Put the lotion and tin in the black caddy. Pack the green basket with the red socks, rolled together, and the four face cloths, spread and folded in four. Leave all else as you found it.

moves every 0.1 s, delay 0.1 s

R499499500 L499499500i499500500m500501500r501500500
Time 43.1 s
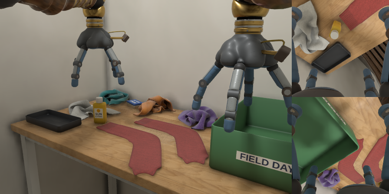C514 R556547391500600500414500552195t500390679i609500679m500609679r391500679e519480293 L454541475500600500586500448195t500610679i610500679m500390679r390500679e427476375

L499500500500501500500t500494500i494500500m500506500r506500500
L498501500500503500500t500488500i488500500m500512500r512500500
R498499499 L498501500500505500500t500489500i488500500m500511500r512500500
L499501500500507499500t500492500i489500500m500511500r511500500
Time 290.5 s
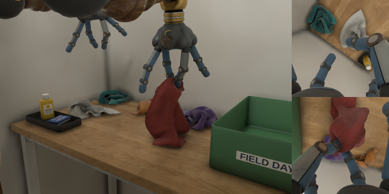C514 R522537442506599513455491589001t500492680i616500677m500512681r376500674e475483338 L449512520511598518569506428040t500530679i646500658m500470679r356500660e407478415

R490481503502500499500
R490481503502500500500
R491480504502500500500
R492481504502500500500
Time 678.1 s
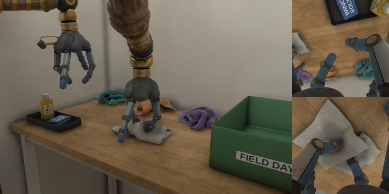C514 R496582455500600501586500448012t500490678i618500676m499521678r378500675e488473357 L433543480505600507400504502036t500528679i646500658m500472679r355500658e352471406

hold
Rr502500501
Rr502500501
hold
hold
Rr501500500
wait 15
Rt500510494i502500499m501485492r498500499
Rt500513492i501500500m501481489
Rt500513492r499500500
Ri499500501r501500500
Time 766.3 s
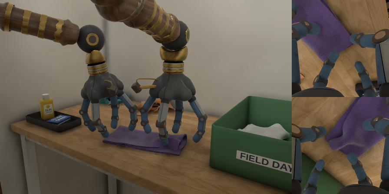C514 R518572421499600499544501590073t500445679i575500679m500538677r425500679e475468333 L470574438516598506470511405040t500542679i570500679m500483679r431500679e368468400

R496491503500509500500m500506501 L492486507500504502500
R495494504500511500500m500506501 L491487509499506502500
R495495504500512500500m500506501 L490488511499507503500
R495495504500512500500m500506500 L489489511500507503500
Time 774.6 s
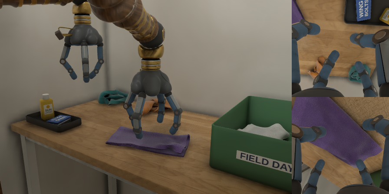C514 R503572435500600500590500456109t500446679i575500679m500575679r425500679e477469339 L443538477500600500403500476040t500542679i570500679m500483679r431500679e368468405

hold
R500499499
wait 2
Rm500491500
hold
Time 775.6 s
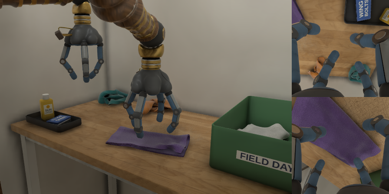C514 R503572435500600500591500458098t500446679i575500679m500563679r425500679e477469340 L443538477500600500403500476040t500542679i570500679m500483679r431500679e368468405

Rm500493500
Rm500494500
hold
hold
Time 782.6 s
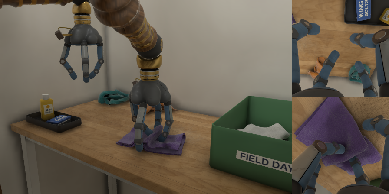C514 R502580435501600500594499466016t500501670i575500679m500537686r406500679e479469342 L443538477500600500403500476040t500542679i570500679m500483679r431500679e368468405

Rm500493498
Rm500493498
Rt500495508i555500490m500482493r449500480
R499503499i571500479r448500479
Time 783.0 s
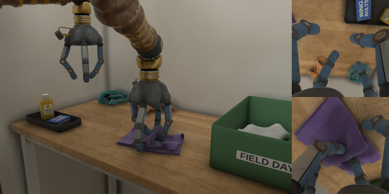C514 R502580435501600500594499466013t500501670i575500679m500533685r406500679e479469342 L443538477501600500403500476040t500542679i570500679m500483679r431500679e368468405

R499503499t500498507
Rt500502502m500488495
Rt500506496i502500498m501479490r501500500
Rt500510492i492500506m501471485r505500504
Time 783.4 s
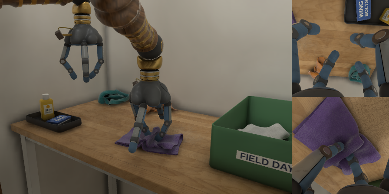C514 R502581435500600500594500466007t500499679i644500659m499526683r355500659e480468342 L443538477501600500403500476040t500542679i570500679m500483679r431500679e368468405

Rt500511491m500468483r508500507
Ri492500506r507500505
R499502498i492500505m500471484r505500504
Ri492500505r505500503
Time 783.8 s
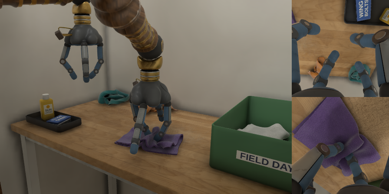C514 R502581435500600500594500466005t500498677i635500666m500523682r366500668e480469342 L443538477500600500403500476040t500542679i570500679m500483679r431500679e368468405

Ri492500505r506500504
Ri492500505r505500503
Ri492500505r506500503
Ri491500504
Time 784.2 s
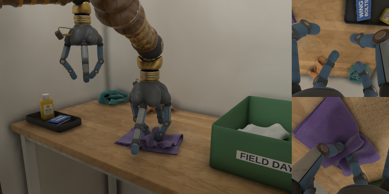C514 R502581435500600500594500466005t500498677i626500672m500523682r372500671e479469342 L443538477501600500403500476040t500542679i570500679m500483679r431500679e368468405

Ri492500504r505500502
Rr506500503
Rr506500503
Rr506500503
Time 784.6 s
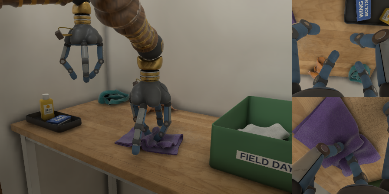C514 R502581435500600500594500466005t500498677i616500677m500523682r380500675e479469342 L443538477500600500403500476040t500542679i570500679m500483679r431500679e368468405

hold
R499501498
R499499498r501500500
R499497498
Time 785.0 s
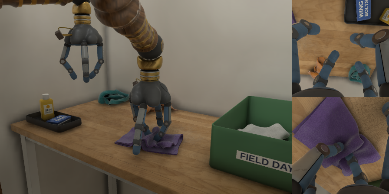C514 R502581435500600500594500466005t500498677i616500677m500522682r384500677e479469342 L443538477500600500403500476040t500542679i570500679m500483679r431500679e368468405

R499494499
R500492499
R500490499
R500490499
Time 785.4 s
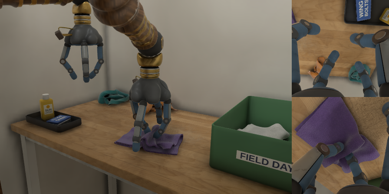C514 R502578435500600500594500466005t500498677i616500677m500522681r385500677e478469341 L443538477500600500403500476040t500542679i570500679m500483679r431500679e368468405

R500489499
R500490499
R500491499
R500493499
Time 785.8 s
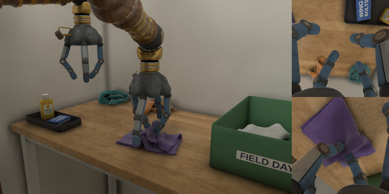C514 R502573435500600500594500466005t500498677i616500677m500522681r385500677e477469340 L443538477500600500403500476040t500542679i570500679m500483679r431500679e368468405

R500494499
R500496499
hold
hold
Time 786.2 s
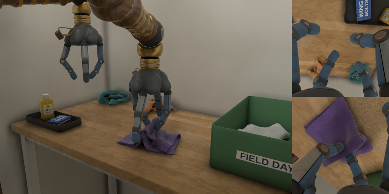C514 R502571435500600500594500466005t500498677i616500677m500522681r385500677e477469339 L443538477501600500403500476040t500542679i570500679m500483679r431500679e368468405

R500501499
R500503499
R500506499
R499508499
R499509499
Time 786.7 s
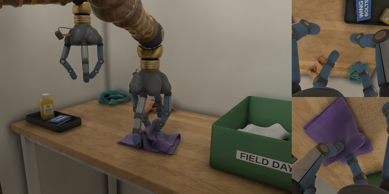C514 R502573435500600500594500466005t500498677i616500677m500522681r385500677e477469340 L443538477501600500403500476040t500542679i570500679m500483679r431500679e368468405

R500509499
R500509499
R500508499
R500506499
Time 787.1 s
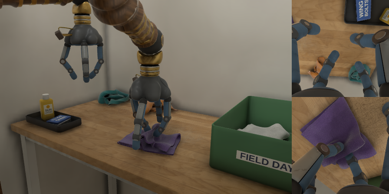C514 R502577435500600500594500466005t500498677i616500677m500522681r385500677e478469341 L443538477500600500403500476040t500542679i570500679m500483679r431500679e368468405

R500504500
hold
hold
hold
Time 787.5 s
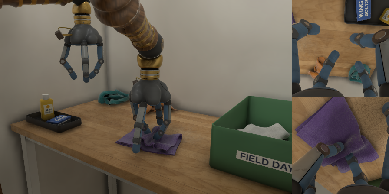C514 R502580435500600500594500466005t500498677i616500677m500522681r385500677e479469342 L443538477500600500403500476040t500542679i570500679m500483679r431500679e368468405

R500500498
R501500498t500505495i506500497m500479487r494500497
R502499498t500488500i517500491m500493493r481500490
R502499499t500475502i522500487m500506497r480500488
R502500499t500475502i520500487m500511499r480500487
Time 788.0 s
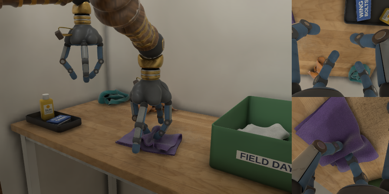C514 R503580435500600500594500466010t500490677i627500672m500520678r373500671e479469342 L443538477500600500403500476040t500542679i570500679m500483679r431500679e368468405

R502500498t500480501i515500488m500513502r485500489
R502499498t500493500m500507501r490500492
Rm500502500
Ri503500497
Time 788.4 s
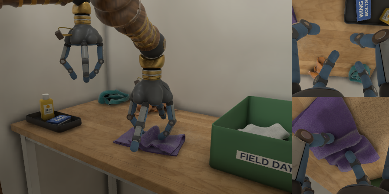C514 R504580434500600500594500466044t500468679i641500662m500531679r355500659e479469342 L443538477500600500403500476040t500542679i570500679m500483679r431500679e368468405

R500500499t500501500i503500497r497500498
Ri503500497
Ri503500497r498500498
Ri503500497
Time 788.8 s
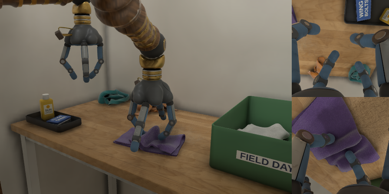C514 R504580434500600500594500466043t500469679i639500664m500531679r354500658e479469342 L443538477500600500403500476040t500542679i570500679m500483679r431500679e368468405

Ri503500497
Ri504500496
R499501499
R498504500i506500495
R498505500
R498504500
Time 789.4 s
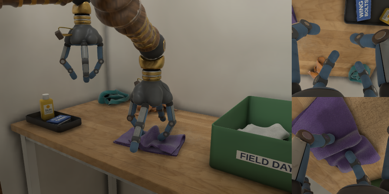C514 R503581435500600500594500466042t500469679i637500665m500531679r354500657e479469342 L443538477501600500403500476040t500542679i570500679m500483679r431500679e368468405

Ri505500496
Ri505500496
Ri505500496
Rt500499501i504500496m501499501
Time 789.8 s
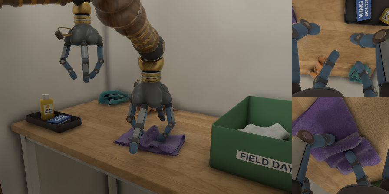C514 R503581435500600500594500466042t500470678i642500662m499531679r354500657e480468343 L443538477500600500403500476040t500542679i570500679m500483679r431500679e368468405

Rt500501501m501498501
Rt500504500m501495500
Rt500505500m500494499
Rt500505500m500494500
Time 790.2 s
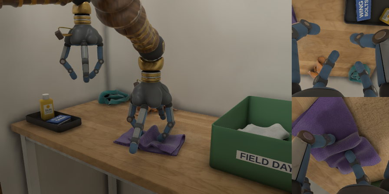C514 R503581435500600500594500466040t500471679i645500658m500530679r354500657e480468342 L443538477501600500403500476040t500542679i570500679m500483679r431500679e368468405

Rt500504500m500495500
R500501498t500505500m500495500
Rt500505500m500494500
Rt500505500m500494500
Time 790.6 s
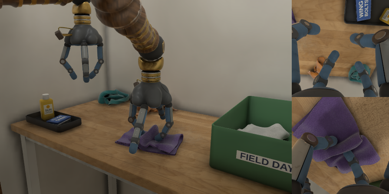C514 R503581435500600500594500466027t500477679i646500658m500524679r354500657e480469342 L443538477501600500403500476040t500542679i570500679m500483679r431500679e368468405

Rt500505500m500494500
Rt500505500m500494499
Rt500505500m500493499
Rt500506500m500493499
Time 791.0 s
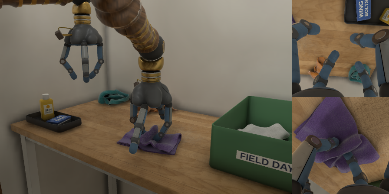C514 R503581435500600500594500466016t500483679i646500658m500518680r354500657e480468342 L443538477501600500403500476040t500542679i570500679m500483679r431500679e368468405

Rt500506499m500493499
Rt500504498m500493497r501500501
Rt500510494i495500504m500484491r505500505
Rt500515491i492500506m500477486r507500506
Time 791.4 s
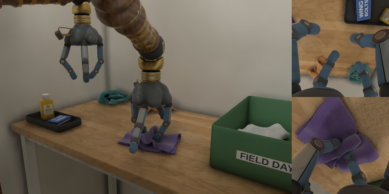C514 R503581435500600500594500466010t500486680i646500658m500516681r354500657e480468342 L443538477501600500403500476040t500542679i570500679m500483679r431500679e368468405

Rt500517490i492500506m500476485r508500506
Rt500516491i492500506r508500506
Ri492500505r508500506
Ri492500505r508500505
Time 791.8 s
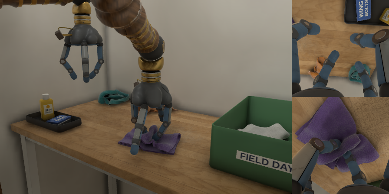C514 R503581435500600500594500466006t500488679i637500664m500513679r363500665e480469342 L443538477501600500403500476040t500542679i570500679m500483679r431500679e368468405

Ri492500505r508500505
Ri494500504r508500505
Ri494500504r508500505
Ri493500504r509500505
